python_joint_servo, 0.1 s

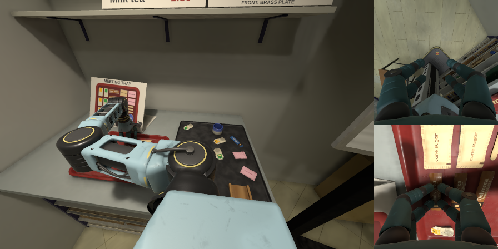R joints 87 2 95 74 91 84 14, 439 -564 819, 0 0 -100, 1 100 0, 6, tips 19 -11 130, 19 11 130, -19 11 130, -19 -11 130. L joints 27 116 13 133 -44 101 0, 265 289 1070, 0 0 -100, 71 -70 0, 40, tips 19 28 131, 19 -28 131, -19 -28 131, -19 28 131. Torso joints 599. Base. Head -83 37. Camera 63 -86 1314, 9 -79 -60, -99 -12 0
right.servo_j([1.521, 0.043, 1.662, 1.297, 1.596, 1.473, 0.237])
right.gripper.move(0.006)
right.move_thumb(0.019, -0.011, 0.130)
right.move_index(0.019, 0.011, 0.130)
right.move_middle(-0.019, 0.011, 0.130)
right.move_ring(-0.019, -0.011, 0.130)
left.servo_j([0.471, 2.032, 0.228, 2.319, -0.763, 1.759, -0.007])
left.gripper.move(0.040)
left.move_thumb(0.019, 0.028, 0.131)
left.move_index(0.019, -0.028, 0.131)
left.move_middle(-0.019, -0.028, 0.131)
left.move_ring(-0.019, 0.028, 0.131)
torso.move(0.599)
base.move(0.000, 0.000, 0.000)
head.move(-1.450, 0.643)

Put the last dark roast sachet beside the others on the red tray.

right.servo_j([1.521, 0.043, 1.662, 1.298, 1.596, 1.473, 0.237])
right.gripper.move(0.022)
right.move_thumb(0.019, -0.020, 0.131)
right.move_index(0.019, 0.019, 0.131)
right.move_middle(-0.019, 0.020, 0.131)
right.move_ring(-0.019, -0.020, 0.131)
left.move_middle(-0.019, -0.028, 0.132)
